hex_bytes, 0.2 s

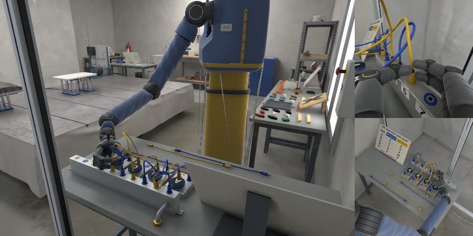R -269 492 815, 32 8 -94, -95 1 -32, 2, tips 0 -15 159, 15 6 161, -15 12 161. Base. Camera 605, 0 34 94, 100 0 0

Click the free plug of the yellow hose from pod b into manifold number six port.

7BC803814800800800FFF8007FB80180080D80D800800801800800800
